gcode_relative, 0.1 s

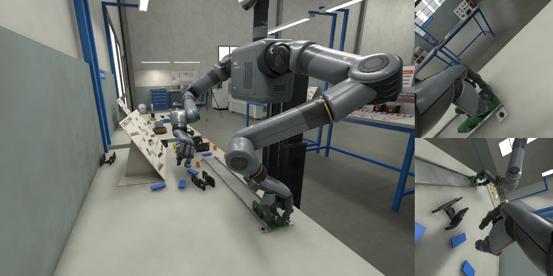R 440 81 97, 38 34 -86, -33 92 21, 14, tips 17 25 124, 25 67 125, 6 44 75, -13 40 66. L 243 423 27, 0 0 -100, 99 -16 0, 11, tips 18 -27 123, 25 -64 125, 6 -45 64, -14 -43 56. Base. Camera 580 836 410, -30 -91 -27, -95 32 -3

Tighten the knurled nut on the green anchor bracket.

T1 G91 G1 X0.0 Y0.0 Z0.0 A0.0 B0.0 C0.0 S13.8
T2 G91 G1 X0.0 Y0.0 Z0.0 A-0.1 B0.2 C-0.8 S0.0
